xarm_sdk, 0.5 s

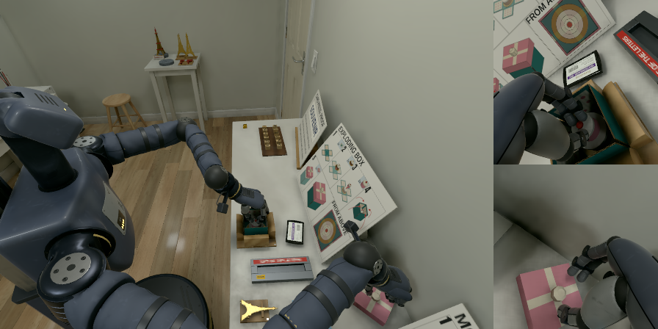R 703 -433 70, 0 0 -100, 92 -38 0, 38, tips 15 20 125, 24 73 126, 6 73 125, -10 40 66, -21 39 60. L 509 -77 68, 4 -2 -100, -93 38 -4, 9, tips 15 -35 124, 23 -58 125, 6 -60 125, -10 -41 60, -22 -40 54. Base. Camera 288 -563 756, 29 71 -64, 91 -41 -4
right.set_servo_cartesian([703.3, -432.9, 70.5, -179.8, 0.2, 67.6])
right.set_gripper_position(337)
right.move_thumb(15.3, 20.2, 124.6)
right.move_index(23.6, 73.3, 125.7)
right.move_middle(6.0, 73.2, 125.4)
right.move_ring(-10.1, 40.0, 66.2)
right.move_little(-21.5, 39.1, 59.6)
left.set_servo_cartesian([508.7, -77.2, 68.2, -177.6, -0.3, -112.2])
left.set_gripper_position(78)
left.move_thumb(15.1, -34.9, 123.6)
left.move_index(22.9, -57.6, 124.6)
left.move_middle(6.2, -59.7, 124.5)
left.move_ring(-10.3, -41.2, 59.9)
left.move_little(-21.7, -40.5, 54.4)
base.move(0.0, 0.0, 0.0)

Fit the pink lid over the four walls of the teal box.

right.set_servo_cartesian([705.1, -433.0, 36.6, -179.7, 0.2, 67.7])
right.set_gripper_position(193)
right.move_thumb(15.4, 29.2, 124.7)
right.move_index(23.6, 63.4, 125.7)
right.move_middle(6.0, 65.1, 125.4)
right.move_ring(-10.1, 40.1, 65.8)
right.move_little(-21.3, 39.1, 59.5)
left.set_servo_cartesian([508.9, -77.0, 65.5, -177.8, -0.3, -112.2])
left.set_gripper_position(93)
left.move_thumb(15.7, -34.2, 123.5)
left.move_index(24.0, -58.8, 124.6)
left.move_middle(6.2, -59.8, 125.5)
left.move_ring(-10.2, -41.0, 62.5)
left.move_little(-20.8, -39.2, 56.8)
base.move(-0.2, 0.0, 0.0)
